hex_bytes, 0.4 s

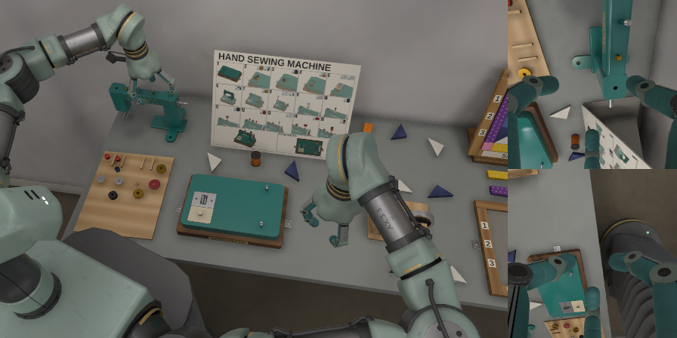R 162 757 376, 0 100 0, -73 0 -68, 41, tips 0 -29 147, 25 15 146, -25 15 146. L -277 844 848, 9 99 9, -29 -6 96, 80, tips 0 48 147, 41 -24 146, -41 -24 147. Base. Camera 1047, 1 83 56, 100 -1 0

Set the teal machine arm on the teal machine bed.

8047FD802800800800B4A8008008008008008008008008006E28A691D7EA7D57B56F0800800800800800800800800800800800800
